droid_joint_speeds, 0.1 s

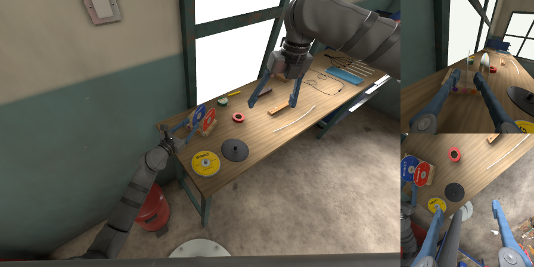R joints 94 48 -80 102 141 -128 100, 521 -247 266, 0 0 -100, 0 -100 0, 124. L joints 5 9 -21 101 -140 23 -41, 614 29 71, 83 -55 -8, -55 -83 0, 36. Camera 97 -1 622, 64 -1 -77, -2 -100 0

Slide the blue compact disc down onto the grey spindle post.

[0.00, 0.00, 0.00, 0.00, 0.00, 0.00, 0.00, 0.00, 0.14, -0.07, -0.04, -0.19, 0.03, -0.05, -0.03, 0.71]
